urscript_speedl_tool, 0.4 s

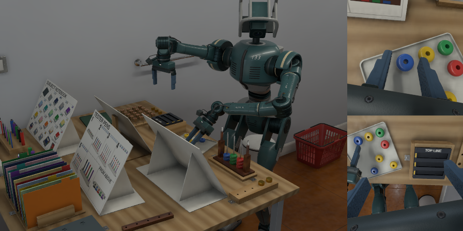R -51 689 2059, 1 100 0, -76 0 65, 110. L 77 932 1917, -65 71 -27, -39 -1 92, 40. Base. Camera 994, 0 38 92, 100 1 0

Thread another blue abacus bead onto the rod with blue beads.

speedl(in_tool([0.000, 0.000, 0.000, 0.00, 0.00, 0.00]), a=5) # right
rq_move(0) # right
speedl(in_tool([0.010, 0.011, 0.030, -0.01, -0.01, 0.02]), a=5) # left
rq_move(163) # left
set_base([0.000, 0.000, 0.000])
